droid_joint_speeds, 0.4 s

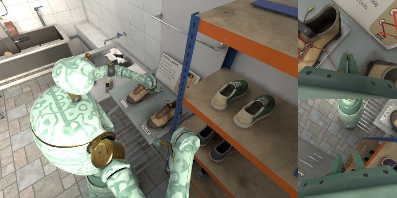R joints 121 96 -88 132 -126 150 -154, 236 -423 288, -12 12 -99, 71 71 -1, 34. L joints 77 20 -82 86 78 -106 -52, 571 84 106, 44 19 -88, 47 -88 4, 7. Torso joints 338. Base. Camera 29 -574 974, 39 54 -74, 80 -60 -2

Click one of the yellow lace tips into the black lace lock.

[0.00, 0.00, 0.00, 0.00, 0.00, 0.00, 0.00, 0.69, 0.26, 0.05, 0.23, -0.29, 1.07, -0.50, 1.09, 1.00, 0.000, 0.000, 0.000, 0.000]
